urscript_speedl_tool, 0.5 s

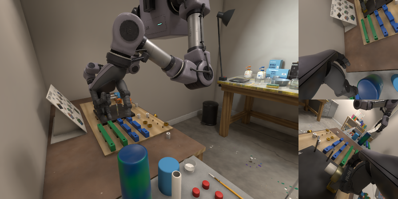R -352 321 932, 3 100 -4, 57 -5 -82, 48, tips 16 15 125, 23 78 125, 5 78 125, -12 43 56, -28 40 51. L -102 168 374, 16 93 -34, 86 -30 -41, 65, tips 15 -7 125, 24 -86 125, 5 -87 125, -11 -40 66, -27 -37 60. Base. Camera 466, -2 32 95, 100 5 0

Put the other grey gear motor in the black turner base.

speedl(in_tool([-0.004, 0.006, 0.001, 0.03, 0.00, 0.15]), a=5) # right
rq_move(167) # right
set_thumb([0.000, 0.000, 0.000]) # right
set_index([0.000, 0.000, 0.000]) # right
set_middle([0.000, 0.000, 0.000]) # right
set_ring([0.000, 0.000, 0.000]) # right
set_little([0.000, 0.000, 0.000]) # right
speedl(in_tool([0.000, 0.000, 0.000, 0.00, 0.00, 0.00]), a=5) # left
rq_move(83) # left
set_thumb([0.000, 0.000, 0.000]) # left
set_index([0.000, 0.000, 0.000]) # left
set_middle([0.000, 0.000, 0.000]) # left
set_ring([0.000, 0.000, 0.000]) # left
set_little([0.000, 0.000, 0.000]) # left
set_base([0.000, 0.000, 0.000])
